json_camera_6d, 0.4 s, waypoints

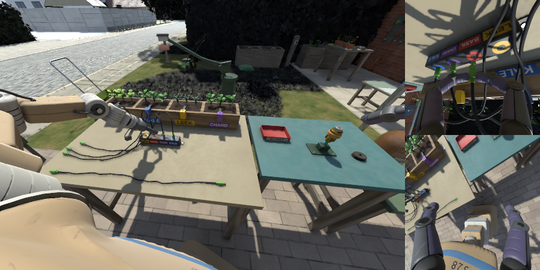R 319 19 190, -4 37 93, 76 61 -21, 126, tips 0 -74 146, 0 74 147. L -266 -21 737, 34 25 91, -85 -34 41, 8, tips 0 13 130, 0 -12 131. Base. Head 29 42. Camera 1359, 0 -74 -67
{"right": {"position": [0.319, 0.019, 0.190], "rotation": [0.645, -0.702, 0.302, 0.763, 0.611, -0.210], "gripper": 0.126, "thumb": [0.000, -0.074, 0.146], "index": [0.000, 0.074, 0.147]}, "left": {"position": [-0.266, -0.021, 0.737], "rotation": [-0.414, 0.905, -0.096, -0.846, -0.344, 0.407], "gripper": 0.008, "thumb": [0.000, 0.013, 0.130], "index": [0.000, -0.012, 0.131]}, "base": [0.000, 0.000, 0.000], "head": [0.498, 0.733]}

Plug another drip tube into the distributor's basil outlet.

{"right": {"position": [0.319, 0.019, 0.189], "rotation": [0.645, -0.702, 0.301, 0.763, 0.611, -0.209], "gripper": 0.126, "thumb": [0.000, -0.074, 0.146], "index": [0.000, 0.074, 0.147]}, "left": {"position": [-0.266, -0.019, 0.739], "rotation": [-0.411, 0.907, -0.091, -0.847, -0.343, 0.405], "gripper": 0.000, "thumb": [0.000, -0.001, 0.120], "index": [0.000, 0.012, 0.114]}, "base": [0.000, 0.000, 0.000], "head": [0.498, 0.733]}
